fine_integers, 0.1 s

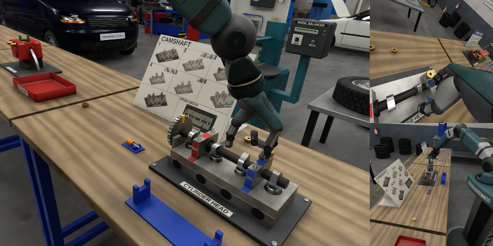R 250 -647 988, 5 24 -97, 11 -97 -23, 40, tips 15 9 125, 15 84 125, 7 44 74. Base. Camera -247 -632 1279, 87 22 -45, 28 -96 7
25032,-64695,98802,-28994,-1493,-872,3952,1527,931,12453,1539,8378,12537,665,4388,7398,0,0,0

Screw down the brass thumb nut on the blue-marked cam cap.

26933,-64193,98750,-28972,-1903,-848,3979,1533,907,12451,1543,8399,12538,666,4360,7328,8,0,2
